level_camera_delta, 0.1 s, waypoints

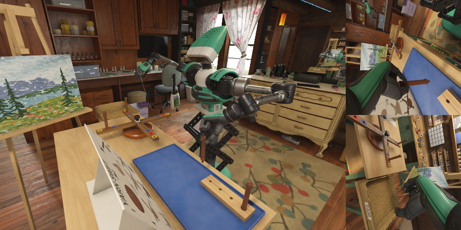R -265 257 1406, -47 86 19, -38 -1 -93, 53, tips 15 13 124, 21 80 126, 4 81 125, -12 81 122, -27 83 109. L 135 362 596, -47 84 -29, 51 -1 -86, 4, tips 15 -33 123, 16 -59 125, 6 -45 63, -10 -42 56, -22 -42 51. Base. Camera 536, 0 39 92, 100 -1 0

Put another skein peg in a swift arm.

R500500500500499500501t500500499i500499499m500500500r500500500l500499500 L452496590501530500496t501492498i501507498m500500501r500501501l500500500 B500500500
